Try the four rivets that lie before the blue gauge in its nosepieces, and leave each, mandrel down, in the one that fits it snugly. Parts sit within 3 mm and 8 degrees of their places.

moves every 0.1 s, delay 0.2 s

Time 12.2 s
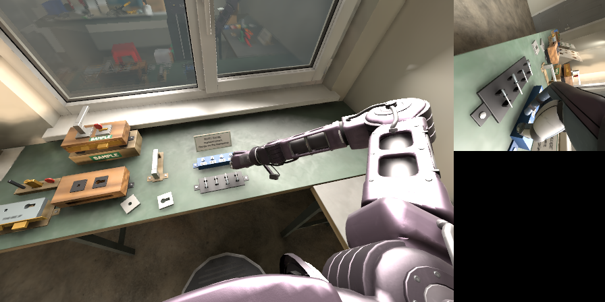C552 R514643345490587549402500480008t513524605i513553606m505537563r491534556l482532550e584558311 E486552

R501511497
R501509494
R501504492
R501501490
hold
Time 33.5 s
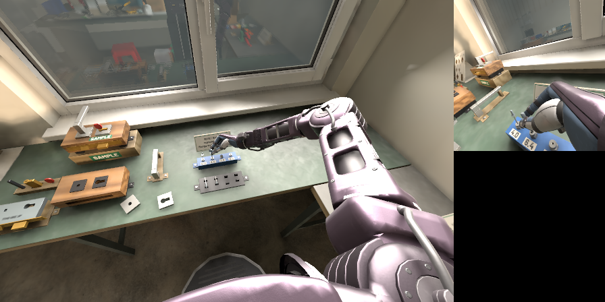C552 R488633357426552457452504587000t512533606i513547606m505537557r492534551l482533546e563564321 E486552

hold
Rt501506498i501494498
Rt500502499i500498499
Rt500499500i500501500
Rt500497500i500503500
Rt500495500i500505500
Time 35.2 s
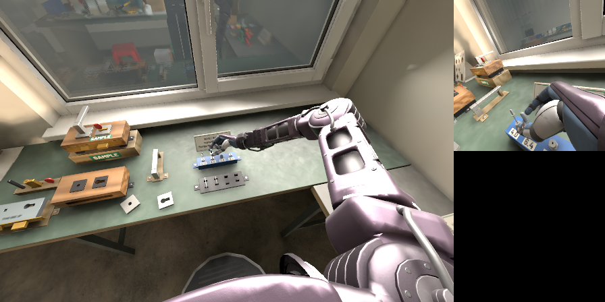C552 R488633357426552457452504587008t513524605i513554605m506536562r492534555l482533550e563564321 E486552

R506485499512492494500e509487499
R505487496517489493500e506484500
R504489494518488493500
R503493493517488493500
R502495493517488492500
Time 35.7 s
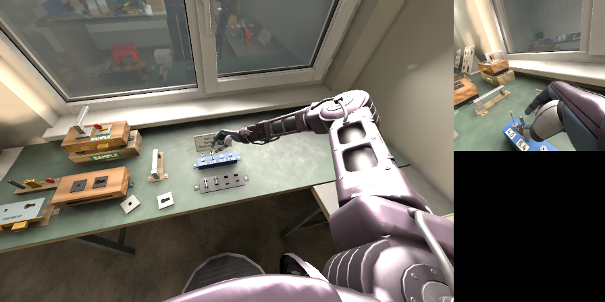C552 R492627356438568460439490578008t513524605i513554605m506536562r492533556l482533550e567558320 E486552

R501498492517488492500
R501500491518488492500
R501502491518488493500
R501503490517488493500
R500505489517488493500
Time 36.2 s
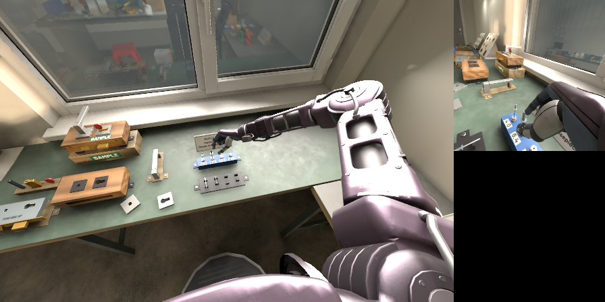C552 R493628353453583470424480562008t513524605i513554605m506536562r492533556l482533550e569553320 E486552

R499507489517489492500
R498508489517489492500
R499509488517488492500
R499510488517488493500
R499512488517488493500e499501501
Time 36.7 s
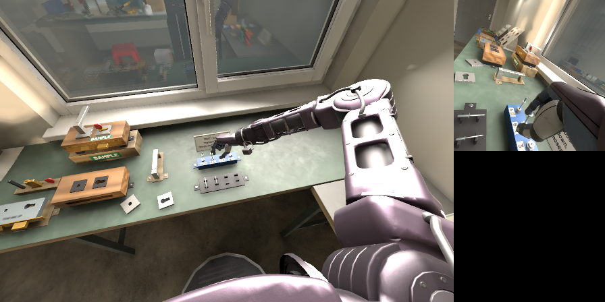C552 R494631349469594488411476539008t513524605i513554605m506536562r492533556l482533550e570553319 E486552

R498513488518488493500e496502502
R498513489518488492500
R498513488518488492500
R499513489518488492500
R499513490517489493500
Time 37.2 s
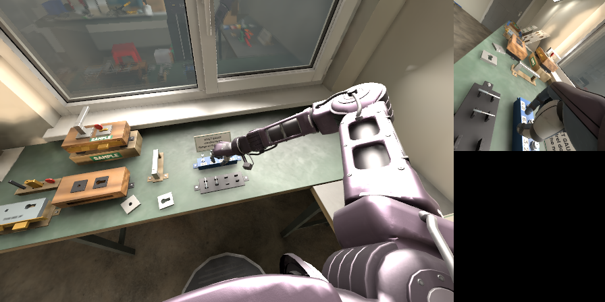C552 R494639344482597514403480512008t513524605i513554605m506536562r492533556l482533550e570556319 E486552

R499513490517488492500e505520496
R498512491517488492500e506520495
R499511491518488492500e504517496
R499510492518488493500
R499510493516489494500
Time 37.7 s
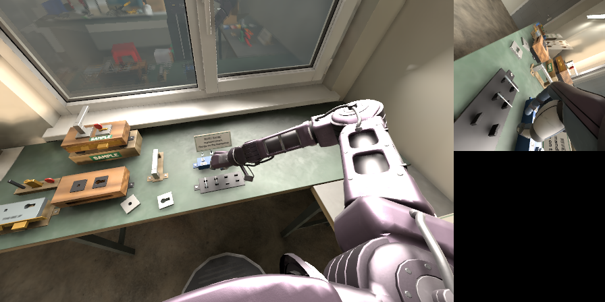C552 R494644341489591539401493488008t513524605i513554605m506536562r492533556l482533550e572564317 E486552

R500508494511493496500
R501507493505497498500
R501504491
R501501491
hold
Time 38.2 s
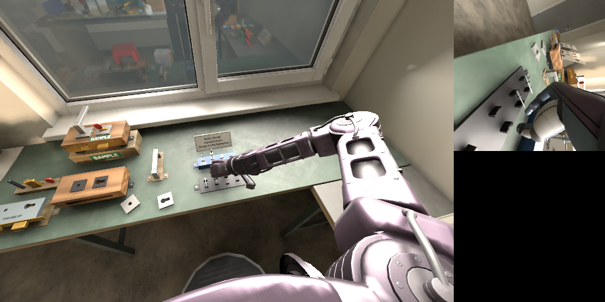C552 R494647339489586549402500479008t513524605i513554605m506536562r492533556l482533550e574569316 E486552

R500500497
R497498498
R494496498
R493494494
R494494488
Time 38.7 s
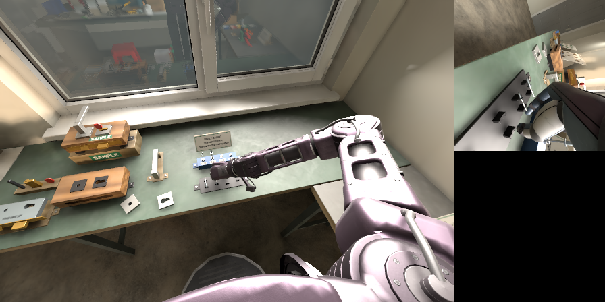C552 R493647337489587549402500479008t513524605i513554605m506536562r492533556l482533550e574570315 E486552

R496497482
R499500479
R501503479
R502504481e512518487
R502505488e509515489
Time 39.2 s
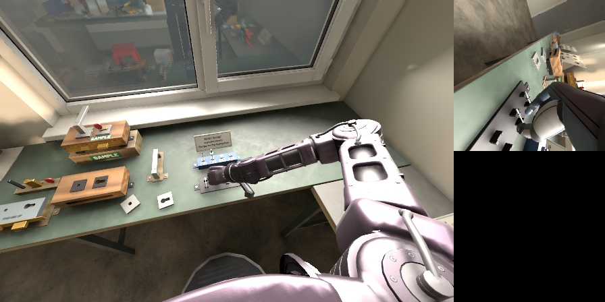C552 R492646330489586549402500479008t513524605i513554605m506536562r492533556l482533550e576574313 E486552

R501504494e505510493
R500503499e502505497
hold
R499500500
hold
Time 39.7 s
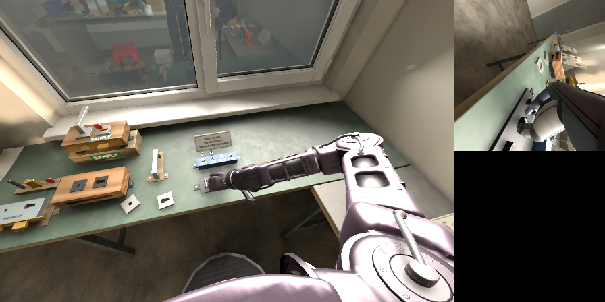C552 R493648327489587549402500479008t513524605i513554605m506536562r492533556l482533550e579578310 E486552

hold
hold
hold
R499500500
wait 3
Rt500506500i501495500
hold
Ri501495500
Rt500503499i500498499r500500499
Rt500504498i500497498m500500498r500500498l500500498
Ri500497499m500500497r500500497
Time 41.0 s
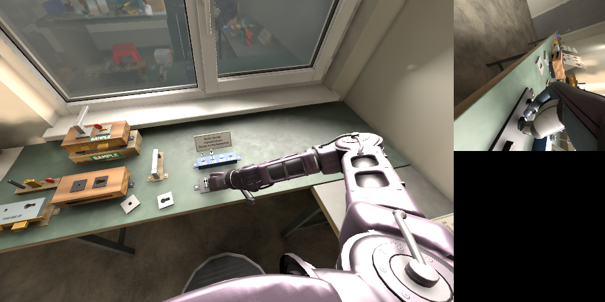C552 R493648327489587549402500479000t513530604i514549605m506536562r492533555l482533550e579578310 E486552

Rt500505499i501496500l501500498
Rm500500497r500500498l501501498
Rr500501498
Ri500498499
Rt499503499i500497499m500500499l500500499
hold
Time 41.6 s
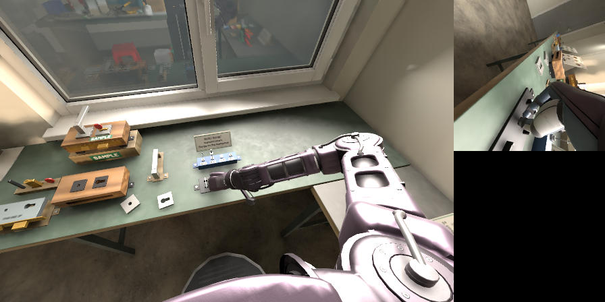C552 R493648327489587549402500479000t514533604i514546605m506536558r492534552l482534547e579578310 E486552

R499498500
R499494500499500500500
R499489502494504503500
R499485504488508505500
R500484506483511507500
